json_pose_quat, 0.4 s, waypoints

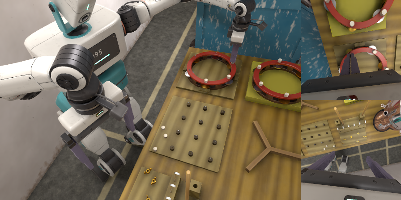R 471 -199 317, 0 0 -100, 0 -100 0, 128. L 421 528 74, 0 0 -100, 37 -93 0, 4. Base. Camera 782 -298 820, -50 40 -76, 72 69 -11
{"right": {"position": [0.471, -0.199, 0.317], "rotation": [0.000, 1.000, -0.001, -0.001], "gripper": 0.128}, "left": {"position": [0.421, 0.528, 0.074], "rotation": [0.001, 0.982, 0.188, -0.001], "gripper": 0.004}, "base": [0.000, 0.000, 0.000]}

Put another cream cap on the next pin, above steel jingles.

{"right": {"position": [0.470, -0.200, 0.318], "rotation": [0.000, 1.000, -0.001, 0.000]}, "left": {"position": [0.412, 0.368, 0.084], "rotation": [0.000, 0.982, 0.187, 0.001], "gripper": 0.028}, "base": [0.000, 0.000, 0.001]}
